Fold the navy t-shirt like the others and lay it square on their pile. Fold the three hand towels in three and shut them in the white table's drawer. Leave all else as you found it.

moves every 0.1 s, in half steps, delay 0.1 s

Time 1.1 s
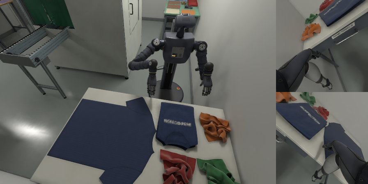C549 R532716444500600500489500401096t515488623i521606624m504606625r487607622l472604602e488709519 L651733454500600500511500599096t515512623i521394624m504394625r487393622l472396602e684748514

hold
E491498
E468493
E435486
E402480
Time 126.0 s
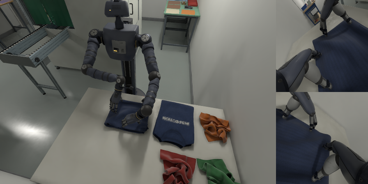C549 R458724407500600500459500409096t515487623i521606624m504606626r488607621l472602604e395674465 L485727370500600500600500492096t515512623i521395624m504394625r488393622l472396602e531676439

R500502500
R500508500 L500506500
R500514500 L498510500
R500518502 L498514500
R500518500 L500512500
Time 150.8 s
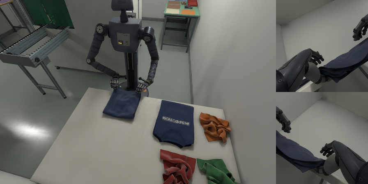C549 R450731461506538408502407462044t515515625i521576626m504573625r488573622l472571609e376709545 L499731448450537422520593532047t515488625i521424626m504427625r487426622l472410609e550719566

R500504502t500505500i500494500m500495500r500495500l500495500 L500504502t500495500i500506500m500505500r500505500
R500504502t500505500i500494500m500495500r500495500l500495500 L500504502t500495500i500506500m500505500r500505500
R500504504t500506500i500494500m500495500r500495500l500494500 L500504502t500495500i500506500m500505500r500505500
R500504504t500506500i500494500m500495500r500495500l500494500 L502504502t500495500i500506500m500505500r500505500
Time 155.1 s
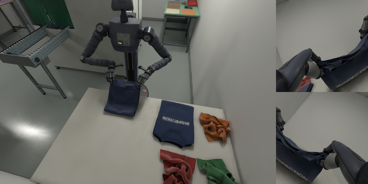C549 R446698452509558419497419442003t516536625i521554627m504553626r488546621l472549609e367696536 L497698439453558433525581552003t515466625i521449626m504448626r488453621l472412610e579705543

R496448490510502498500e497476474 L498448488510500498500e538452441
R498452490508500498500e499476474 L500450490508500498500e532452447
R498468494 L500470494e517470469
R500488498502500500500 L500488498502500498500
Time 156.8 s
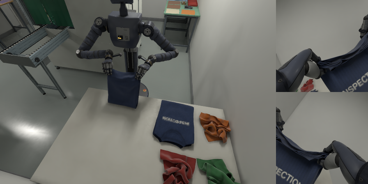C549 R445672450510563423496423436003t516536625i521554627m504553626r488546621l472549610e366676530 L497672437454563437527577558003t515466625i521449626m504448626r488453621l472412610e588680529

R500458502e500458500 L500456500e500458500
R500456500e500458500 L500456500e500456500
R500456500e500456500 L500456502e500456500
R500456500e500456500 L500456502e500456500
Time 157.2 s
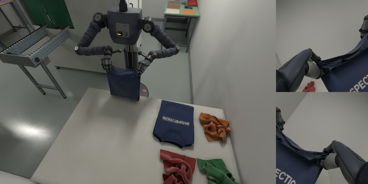C549 R445663450510563423496423436003t516536625i521554627m504553626r488546621l472549609e366667530 L497663437454563437527577558003t515466625i521449626m504448626r488453621l472412610e588671529

R498458500e500458500 L500458500e500458502
R498458500e500458500 L500458500e500458500
R500460500e500460500 L500460500e500460500
R500458502e500460500 L500458500e500458500
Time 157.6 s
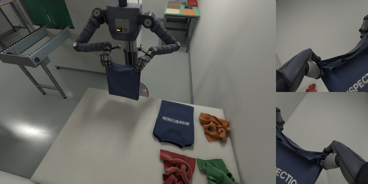C549 R445654450510563423496423436003t516536625i521554627m504553626r488546621l472549609e366658530 L497654437454563437527577558003t515466625i521449626m504448626r488453621l472412610e588661529

R500458502e500458500 L500458500e500458500
R500460502e500458502 L500460502e500458502
R500468500e500460504 L500468502e498462506
R500478500e500470504 L500478502e496474506
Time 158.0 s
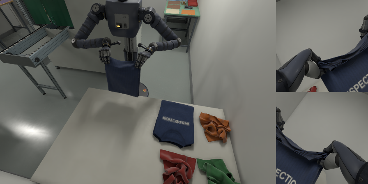C549 R445645450510563423496423436003t516536625i521554627m504553626r488546621l472549609e366649530 L497645437454563437527577558003t515466625i521449626m504448626r488453621l472412610e588653529

Le498488504
L500498500
hold
hold
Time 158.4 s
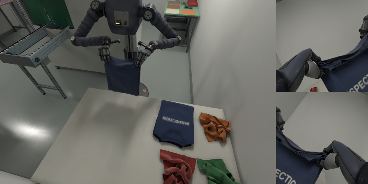C549 R445643450510563423496423436003t516536625i521554627m504553626r488546621l472549610e366646530 L497643437454563437527577558003t515466625i521449626m504448626r488453621l472412610e587649530

hold
hold
hold
hold
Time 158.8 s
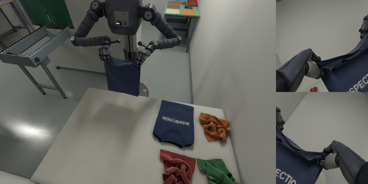C549 R445643450510563423496423436003t516536625i521554627m504553626r488546621l472549609e366645530 L497643437454563437527577558003t515466625i521449626m504448626r488453621l472412610e587649530

hold
hold
hold
hold
hold
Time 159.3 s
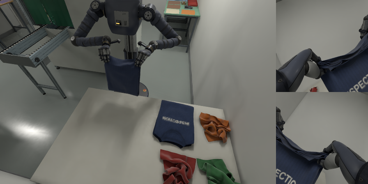C549 R445643450510563423496423436003t516536625i521554627m504553626r488546621l472549609e366645530 L497643437454563437527577558003t515466625i521449626m504448626r488453621l472412610e587649530

hold
hold
hold
hold
hold
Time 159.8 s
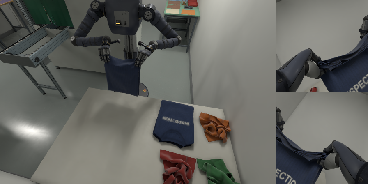C549 R445643450510563423496423436003t516536625i521554627m504553626r488546621l472549609e366645530 L497643437454563437527577558003t515466625i521449626m504448626r488453621l472412610e587649530

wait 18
B500500503
B500500509
B500500517
B500500525
L504500500 B500500531
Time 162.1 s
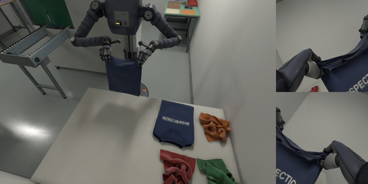C549 R448643450512563423497423436003t516536625i521554627m504553626r488546621l472549609e367645528 L500643438456563436526577558003t515466625i521449626m504448626r488453621l472412610e588649532

B500500537
B500500543
R502498500 L502498502500498500500 B500500549
B500500555
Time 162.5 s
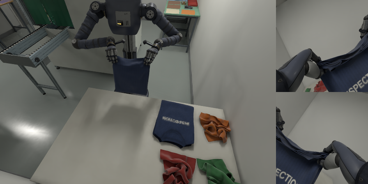C549 R462643447520563425504423436003t516536625i521554627m504553626r488546621l472549609e373645516 L515643441463563432519577561003t515466625i521449626m504448626r488453621l472412610e593649545

B500500560
B500500565
B500500570
B500500574
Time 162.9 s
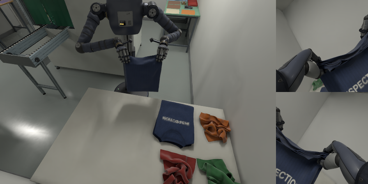C549 R485643447533563430515423438002t516536625i521554627m504553626r488546621l472549609e385645499 L539643450476563426508577563002t514466625i521449626m504448626r488453621l472412610e596649566

R501500503 B500500577
B500500580
B500500582
L501500503 B500500584
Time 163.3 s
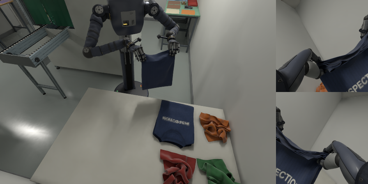C549 R515643453548563439529423443002t517536625i521554627m504552626r488546621l472549610e406646481 L566643468493563423493577564002t514466625i521449626m504448626r488453621l472412610e596649593

B500500586
B500500587
B500500587
B500500587
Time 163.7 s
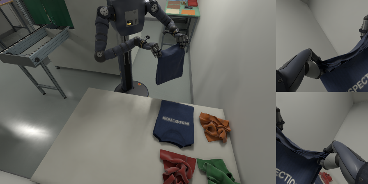C549 R545643467561563452542423452002t517536625i521554627m504552626r488546621l472549609e432646467 L591643494512563423478577560002t514466625i521449626m504448626r487453621l472412609e588649623

B500500586
B500500585
B500500583
B500500580
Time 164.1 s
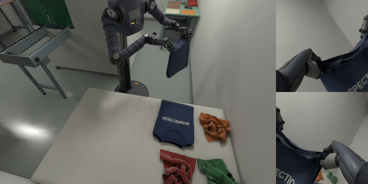C549 R570643488571563469553423464002t517536625i521554627m504552626r488546621l472549609e461646460 L608643526531563429463577552002t514466625i521449626m504448626r487453622l472412609e573649651

B500500576
B500500573
L499498498 B500500569
R497498499 B500500565
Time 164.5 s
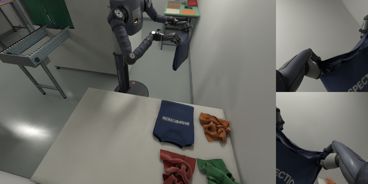C549 R588643512576563486559423477002t518536625i521554627m504552626r488546621l472549609e488646460 L616643557547563438452577543002t513466625i521450626m504448626r487453622l472412609e554649671

B500500559
B500500554
B500500548
B500500542
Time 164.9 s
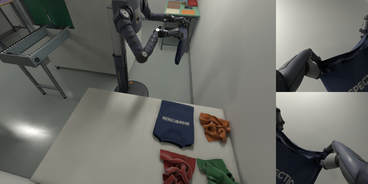C549 R598643533578563500563423488002t518536625i521554627m504552626r488545621l472549610e509646464 L618643583557563447446577533002t513466625i521450626m504448626r487453622l472412609e536649683

B500500536
R500500498 B500500529
L500500498 B500500523
R498500496 L500500496 B500500516
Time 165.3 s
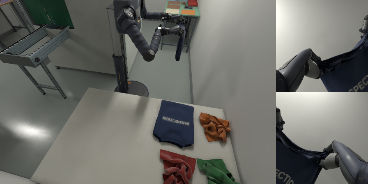C549 R602643547577563509564423495002t518536625i521554627m504552626r488545621l472549609e522646468 L616643599562563454442577527002t513466624i521450626m504448626r487452622l472412609e524649689

B500500509
B502500502
B510500500
B523500499
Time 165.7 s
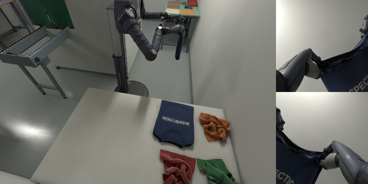C549 R603643551577563511564423497002t518536625i521554627m504552626r488545621l472549609e525646469 L616643603564563456441577525002t513466624i521450626m504448626r487452622l472412609e521650691

L506502498 B535500499
B546500499
B555500500
B561500500
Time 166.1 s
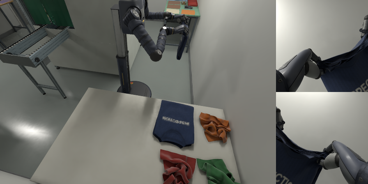C549 R616642547577563511563423497002t518536625i521554627m504552626r488545621l472549609e538646466 L628642599564563456442577525002t513466624i521450626m504448626r487452622l472412609e534650687

B564500500
B565500500
B564500500
B559500500
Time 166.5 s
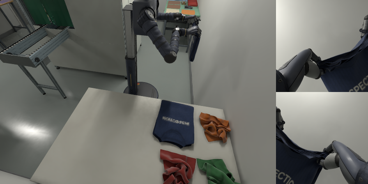C549 R642643541577563511564423497002t518536625i521554627m504552626r488545621l472549610e564646460 L655642593564563456441577525002t513466624i521450626m504448626r487452622l472412609e560650681

B551500500
B542500500
B531500500
B518500500
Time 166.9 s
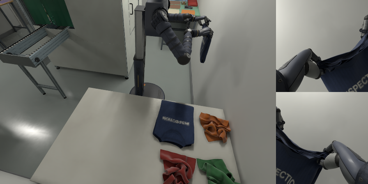C549 R665643536577563511564423497002t518536625i521554627m504552626r488545621l472549609e586646455 L678643588564563456441577526002t513466624i521450626m504448626r487452622l472412609e582650676

B506500499
B500500494
B499500487
B500500479
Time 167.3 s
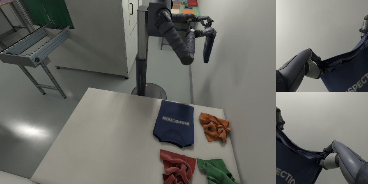C549 R669643535577563511564423497002t518536625i521554627m504552626r488545621l472549609e590646454 L682643586563563456441577526002t513466624i521450626m504448626r487452622l472412609e587649675

R504500496 B500500472
L506502496 B500500464
R500500496 L502500496500502500500 B500500457
B500500451
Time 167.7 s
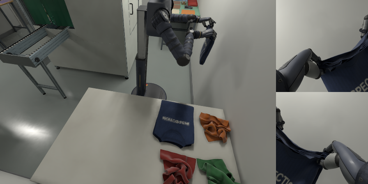C549 R666643524577563505563423492002t518536625i521554627m504552626r488545621l472549609e581645450 L683643575560563451444577530002t513466624i521450626m504448626r487452622l472412609e596650671

B500500445
B500500440
R500500498 L500500498 B500500434
B500500429
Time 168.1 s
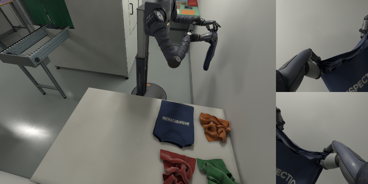C549 R658643505577563492561423482002t518536625i521554627m504552626r488545621l472549609e562645445 L683642552551563441450577539002t513466625i521450626m504448626r487452622l472412609e613649661

B500500425
R497498499 B500500422
B500500419
B500500416
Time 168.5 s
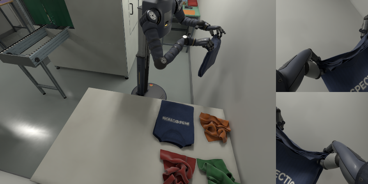C549 R643643481574563476556423469002t518536625i521554627m504552626r488545621l472549609e536645443 L677643521537563432459577549002t513466625i521450626m504448626r487453622l472412609e632649643

B500500415
B500500414
B500500414
L497498500 B500500414
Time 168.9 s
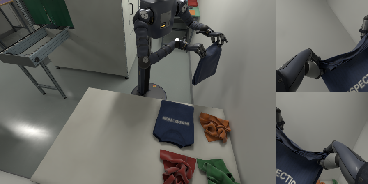C549 R619643458566563458546423456002t518536625i521554627m504552626r488545621l472549609e507645448 L663643489519563425473577558002t514466625i521450626m504448626r487453622l472412609e650649618

B500500416
R499500502500502500500 B500500417
B500500420
B500500423
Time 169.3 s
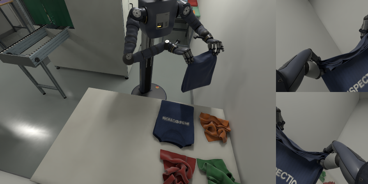C549 R591643441553563443534423446002t517536625i521554627m504552626r488545621l472549609e480645460 L640643461500563422488577563002t514466625i521450626m504448626r487453621l472412609e660649589

B500500427
B500500432
L501500503 B500500437
B500500443
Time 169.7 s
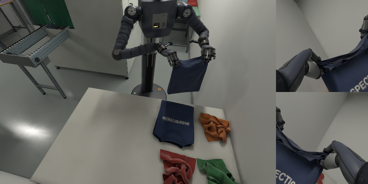C549 R563643434539563433521423440002t517536625i521554627m504552626r488545621l472549609e459646476 L616643442483563424502577564002t514466625i521450626m504448626r487453621l472412609e663649562

B500500448
R502498501 L502498501 B500500455
B500500462
B500500469
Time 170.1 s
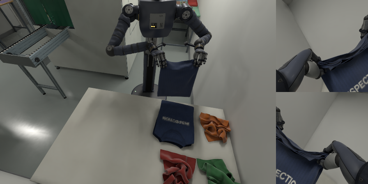C549 R543643432528563428511423437002t517536625i521554627m504552626r488545621l472549609e446646490 L596643431471563428512577563002t514466625i521450626m504448626r488453621l472412609e661649543

L502500502 B500500476
B500500483
R504500501500498500500 L504500503 B500500491
hold
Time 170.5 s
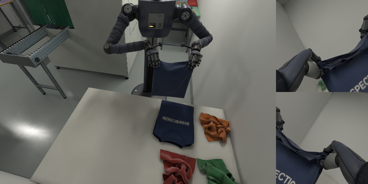C549 R533643432523563426506423437002t517536625i521554627m504552626r488546621l472549609e441646497 L586643428466563430517577562002t514466625i521449626m504448626r488453621l472412609e659649535

hold
R500498502
hold
hold
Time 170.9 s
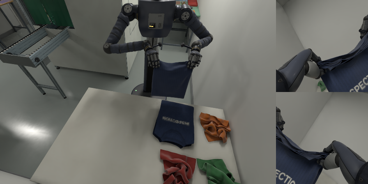C549 R533643432523563426507423437002t517536625i521554627m504552626r488545621l472549610e441646497 L586643427465563431517577562002t515466625i521449626m504448626r488453621l472412609e659649534

hold
hold
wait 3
R514500498506504499500 L512500489506504499500
R529500494512508498500 L525500479512508498500
